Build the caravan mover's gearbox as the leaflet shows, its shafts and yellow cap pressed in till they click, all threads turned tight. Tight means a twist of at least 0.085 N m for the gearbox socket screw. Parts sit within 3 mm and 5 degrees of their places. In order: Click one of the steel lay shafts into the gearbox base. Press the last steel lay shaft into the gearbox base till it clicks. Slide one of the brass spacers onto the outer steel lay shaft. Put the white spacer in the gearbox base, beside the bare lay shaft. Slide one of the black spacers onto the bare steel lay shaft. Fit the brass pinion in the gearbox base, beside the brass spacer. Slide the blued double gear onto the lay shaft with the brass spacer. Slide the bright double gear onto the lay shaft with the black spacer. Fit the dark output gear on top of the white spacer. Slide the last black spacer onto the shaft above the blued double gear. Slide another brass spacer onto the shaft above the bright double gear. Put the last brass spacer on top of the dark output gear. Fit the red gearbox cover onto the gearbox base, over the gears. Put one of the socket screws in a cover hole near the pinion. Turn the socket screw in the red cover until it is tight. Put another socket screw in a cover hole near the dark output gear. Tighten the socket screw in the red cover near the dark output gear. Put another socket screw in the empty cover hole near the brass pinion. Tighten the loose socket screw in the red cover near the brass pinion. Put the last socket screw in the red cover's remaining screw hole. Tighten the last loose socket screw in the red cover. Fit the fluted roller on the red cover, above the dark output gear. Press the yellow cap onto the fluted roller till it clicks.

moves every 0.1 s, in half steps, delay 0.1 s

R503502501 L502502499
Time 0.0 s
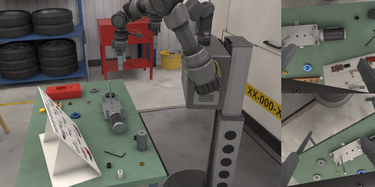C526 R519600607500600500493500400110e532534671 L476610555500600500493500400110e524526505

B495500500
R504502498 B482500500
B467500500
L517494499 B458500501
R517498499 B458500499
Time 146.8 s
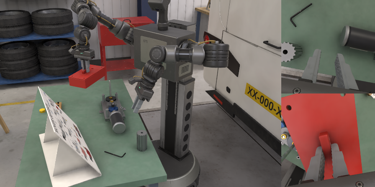C526 R420639610500600500408500540013e411556672 L490656525459590490476500597026e576583512

R570466461500466500500
R574470459500464500500e544476449
R575472461500464500500e549476449
R575470461500464500500e550478450
R575470461500464500500e550480450
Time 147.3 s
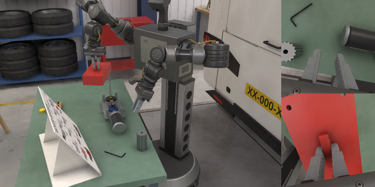C526 R438631599500600500400500508013e422549662 L490656525458590490476500597026e576583512

R575474461500464500500e550484450
R569494464500466500500e544494451
R561516470500470500500e533506452
R540530482500482500500e515516460
R517532494500492500500e499520474
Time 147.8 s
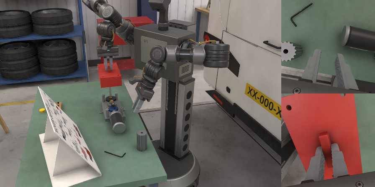C526 R456630589500600500403500478013e433546650 L491656525458590490476500597026e576583512

R505520502e496514486
Re499506494
R503496505
hold
hold
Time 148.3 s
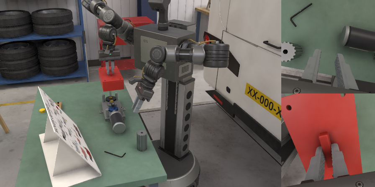C526 R457634589500600500403500476013e433549647 L490656525458590490477500597026e576583512

hold
hold
hold
R502510504
R502524504500502500500
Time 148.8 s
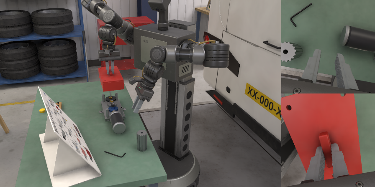C526 R457634589500600500403500476013e433549647 L490656525458590490476500597026e576583512

R502538504
R501544502
R502542504
R503532503
R503524503
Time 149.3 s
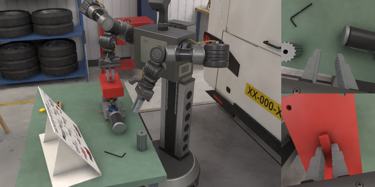C526 R457646589501600500403501477013e429555644 L490656525458590490476500597026e576583512

R503518503e501510488
R502518504e499510489
R502520504e497516488
R502532504e495524485
R503542503e493530481
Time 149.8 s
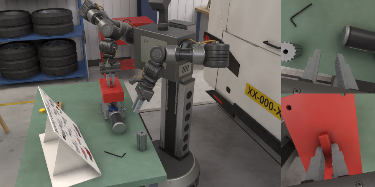C526 R457652589500600500403500477013e428559641 L490656525458590490476500597026e576583512

R503542503e495530480
R502534504e496528482
R502526504e496522486
R503522505e499518487
R503520503e499518489
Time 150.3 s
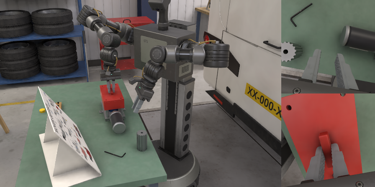C526 R457663589501600500403500477013e426566637 L490656525458590490476500597026e576583512

R503522503e499520489
R502526504e499522487
R502528504e498524486
R502528504e498524486
R502526504e499524487
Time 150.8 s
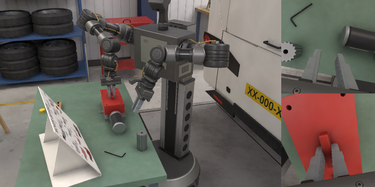C526 R457671589500600500403500477013e425571635 L490656525458590490476500597026e576583512

R501520502e498518492
R503514503e501512493
R503504503
hold
hold
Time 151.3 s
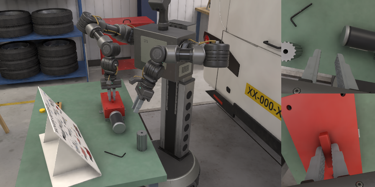C526 R457675589500600500403500477013e425574633 L490656525458590490476500597026e576583512

R502504504500500500516
hold
R502502504
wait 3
R501500502
hold
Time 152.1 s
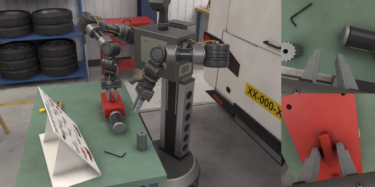C526 R457675589500600500403500477029e425574633 L491656525458590490476500597026e576583512

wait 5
R500500500
hold
hold
hold
R502484504 L505488497
R499462503 L513478490
